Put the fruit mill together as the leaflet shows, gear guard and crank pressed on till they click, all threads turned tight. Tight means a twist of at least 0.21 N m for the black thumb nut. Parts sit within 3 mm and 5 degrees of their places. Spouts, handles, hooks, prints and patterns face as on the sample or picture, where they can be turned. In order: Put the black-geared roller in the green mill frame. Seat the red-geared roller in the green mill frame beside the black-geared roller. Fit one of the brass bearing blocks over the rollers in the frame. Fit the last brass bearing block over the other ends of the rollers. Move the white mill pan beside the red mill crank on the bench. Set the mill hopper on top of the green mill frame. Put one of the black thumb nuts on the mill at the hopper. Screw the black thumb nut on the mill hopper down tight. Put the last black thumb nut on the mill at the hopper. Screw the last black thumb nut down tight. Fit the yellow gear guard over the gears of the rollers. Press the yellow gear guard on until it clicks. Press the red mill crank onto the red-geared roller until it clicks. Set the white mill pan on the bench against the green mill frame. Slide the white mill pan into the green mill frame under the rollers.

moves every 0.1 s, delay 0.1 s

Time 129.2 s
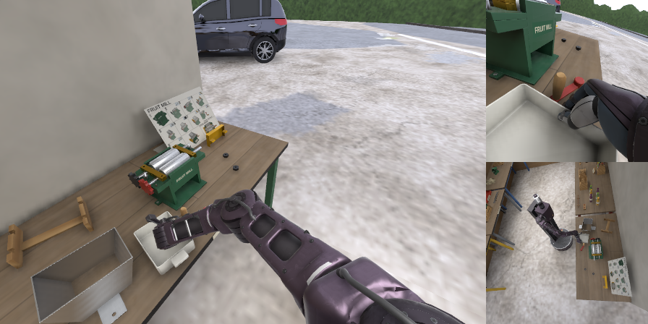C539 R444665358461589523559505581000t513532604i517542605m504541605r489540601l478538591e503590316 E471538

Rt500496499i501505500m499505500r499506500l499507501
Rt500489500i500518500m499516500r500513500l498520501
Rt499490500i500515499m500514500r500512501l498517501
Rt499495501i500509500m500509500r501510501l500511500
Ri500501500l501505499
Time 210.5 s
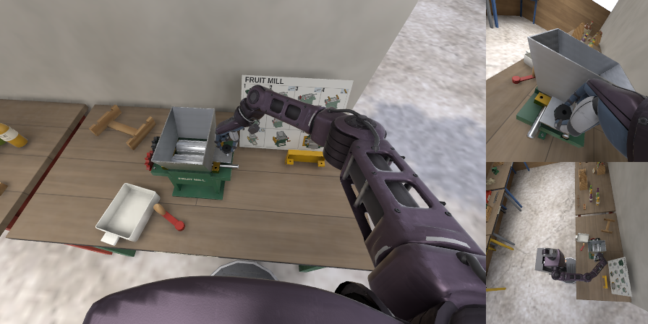C558 R487636347496597475401500516016t513519604i512556605m506538552r492536547l481535543e551576307 E504558

hold
hold
R499502499
R499505499
R499506498
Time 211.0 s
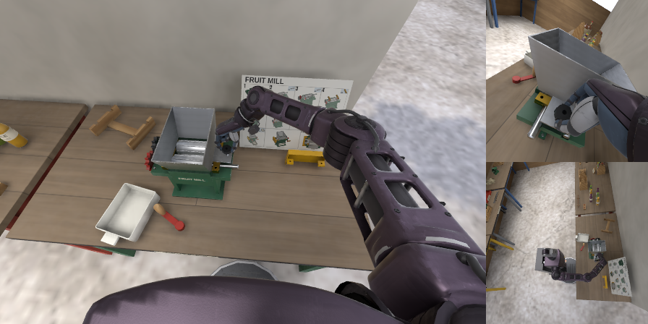C558 R487636347496597475401500516016t513519604i512556605m506538552r492536547l481535543e551576307 E504558

R499506498
R499506499
R499505499500502500500
R499503499500507500500
R500501499500514500500
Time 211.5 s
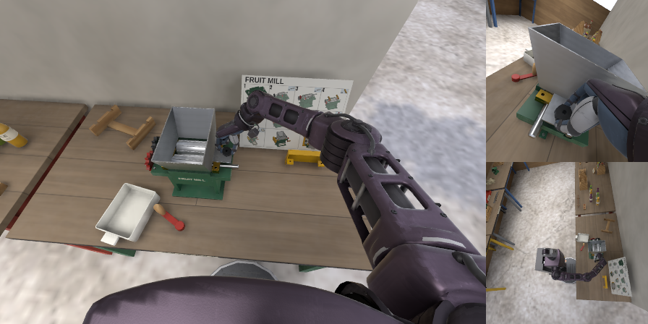C558 R487639347495597474402500518015t512519604i512556605m506538552r492536547l481535543e550578306 E504558

R500500499500521500500e522493499
R500500499501526500500
R500500500501528500500
R500500500500529500500
R501500499500528500500
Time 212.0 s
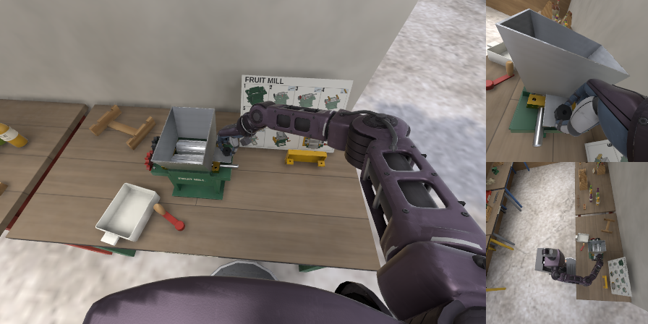C558 R487639347487597479416500554015t512519604i512556605m506538552r492536547l481535543e560574306 E504558

R501500498499527500500e507487502
R500500499499524501500
R500500499500521501500
R500500500501513500500t504514497
R499500500
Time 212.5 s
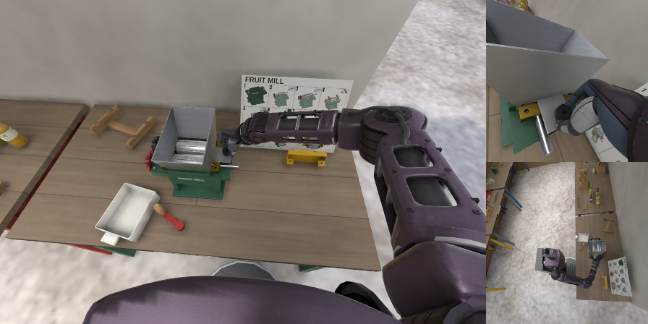C558 R487639347478597486444500583015t512520604i512556605m506538552r492536547l481535543e564570306 E504558

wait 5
R498500500
hold
hold
Rt501512498i501490498
Rt500504499i500496499
R499500499t500499500i500501500
R499500498500501499500t500497500i500503500
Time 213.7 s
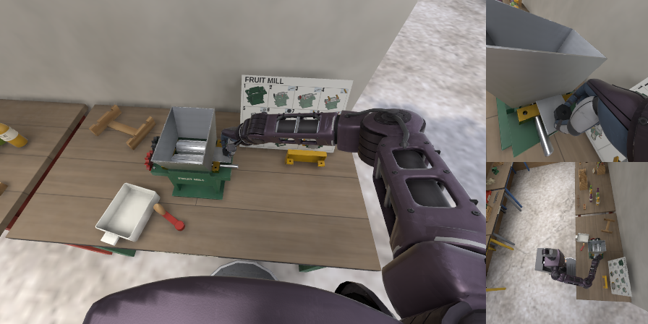C558 R487639348479597486446500584017t513518605i512556605m506538552r492536547l481535543e564571306 E504558

R500499497501501498500t500496500i500505500
R500499497501501497500t500485500i500517500m500499504r500498502l500500502
R501499496502501496500t500483500i500521500m500499505r500498505l501498504
R500498495502501496500t500487500i500516500r500499504l500499503
R501498495502500496500m499500505r500500503l501498504
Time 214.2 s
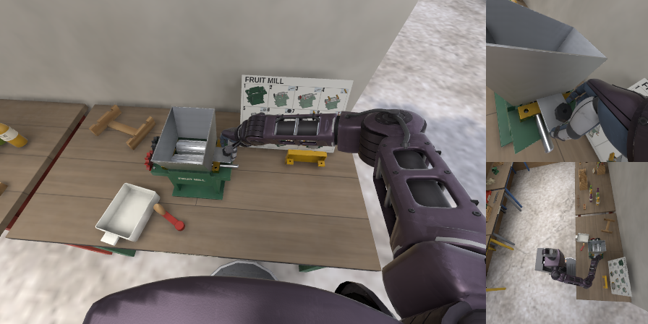C558 R488639346483598489447501585040t512503605i512575606m506537556r492534550l482534546e565571305 E504558

R501498495502500495500m499500505r500500502l500499503
R501499496502501495500
R500499496501501496500r500500502
R500499496501500497500l500500501
R500499497501500497500r500500502
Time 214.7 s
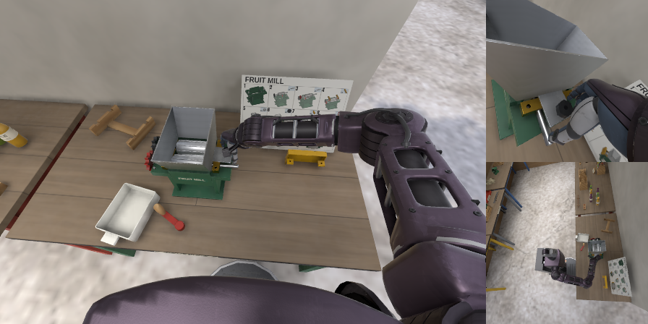C558 R489639345489599491448502586046t513500605i512579606m505537562r492534553l482533549e565571306 E504558

R500499497
Rr500500502
hold
hold
R500500497
R503500495
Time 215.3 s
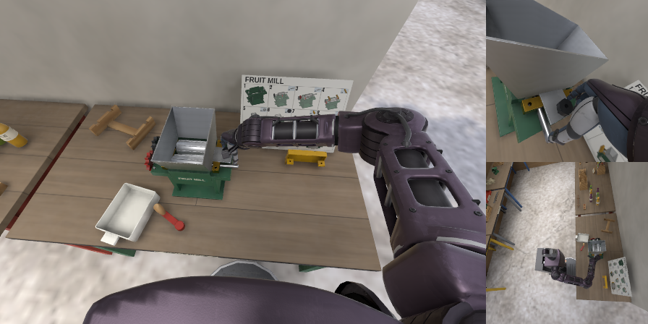C558 R489639344491599492448502586046t513500605i512579606m505537562r492534556l482533550e565570306 E504558

R508500495
R513500496e511496497
R514500495
R514500491i500496500
R509500487i500494501
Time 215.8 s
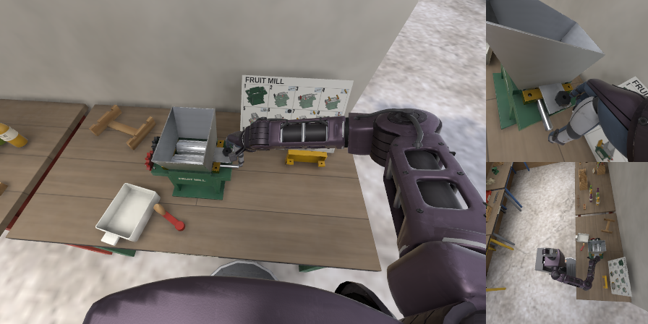C558 R494639342491599492448502585048t513500605i512583605m505537562r492534556l482533550e569570304 E504558

R504499484
R496499483i501492501
R490500484i502492501
R484500488i504494501
R480500492
